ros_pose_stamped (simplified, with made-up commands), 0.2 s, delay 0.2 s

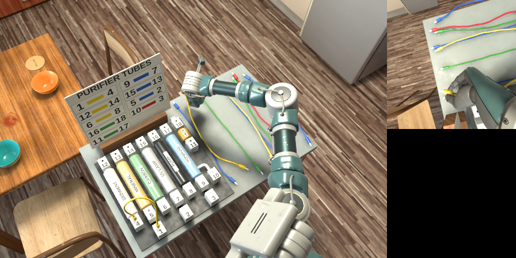R 584 -540 902, 72 -11 -68, -67 -36 -65, 1, tips 15 35 124, 16 57 125, 7 45 63, -10 42 56, -22 41 51. Base. Camera 132 190 2092, 25 -43 -87, -87 -49 -1
pose: {position: {x: 0.5840, y: -0.5404, z: 0.9024}, orientation: {x: -0.745, y: 0.536, z: -0.355, w: 0.179}}
gripper: {position: 0.0005}
thumb: {thumb_x: 0.0148, thumb_y: 0.0353, thumb_z: 0.1241}
index: {index_x: 0.0159, index_y: 0.0568, index_z: 0.1253}
middle: {middle_x: 0.0069, middle_y: 0.0448, middle_z: 0.0628}
ring: {ring_x: -0.0099, ring_y: 0.0420, ring_z: 0.0563}
little: {little_x: -0.0218, little_y: 0.0414, little_z: 0.0509}
base: {forward: 0.0000, left: 0.0000, turn_left: 0.000}

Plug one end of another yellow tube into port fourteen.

pose: {position: {x: 0.5733, y: -0.5198, z: 0.9154}, orientation: {x: -0.654, y: 0.621, z: -0.331, w: 0.278}}
thumb: {thumb_x: 0.0180, thumb_y: 0.0605, thumb_z: 0.1141}
index: {index_x: 0.0209, index_y: 0.0332, index_z: 0.1139}
middle: {middle_x: 0.0068, middle_y: 0.0448, middle_z: 0.0627}
ring: {ring_x: -0.0104, ring_y: 0.0415, ring_z: 0.0569}
little: {little_x: -0.0212, little_y: 0.0416, little_z: 0.0515}
